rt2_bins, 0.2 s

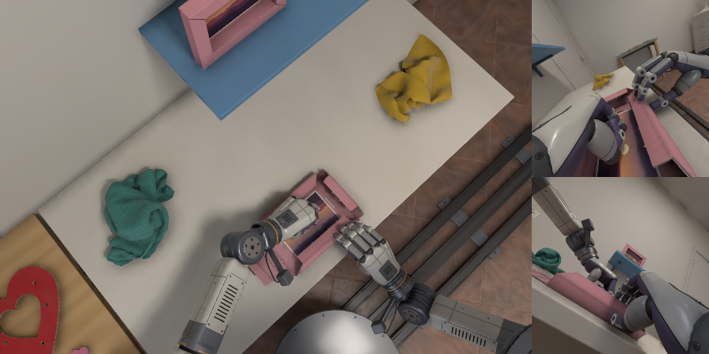R 350 -225 817, 91 6 -41, 40 3 91, 25, tips 15 27 125, 21 67 125, 3 67 125, -12 66 122, -27 68 109. L 424 -207 794, -23 -36 -91, -5 93 -35, 0, tips 21 -44 80, 17 -49 124, 6 -44 74, -10 -40 66, -23 -39 60. Base. Camera 390 -26 1816, 18 -16 -97, -67 -75 0

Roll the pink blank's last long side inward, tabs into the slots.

0 128 128 127 127 141 128 228 127 130 127 128 128 128 129 128 128 128 125 128 128 125 128 129 128 130 128 128 128 255 128 128 128 129 130 127 128 128 128 128 128 128 128 128 128 128 128 128
